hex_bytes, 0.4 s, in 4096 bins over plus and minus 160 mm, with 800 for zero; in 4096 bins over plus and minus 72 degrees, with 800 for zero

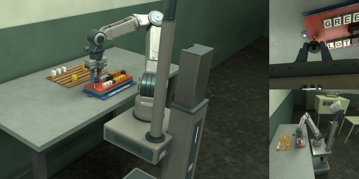R -157 637 1424, 0 100 -1, 69 1 72, 29. Base. Camera 723, 3 43 90, 100 -7 0

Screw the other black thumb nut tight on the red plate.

86D8098447FC7F9800C9C800800800
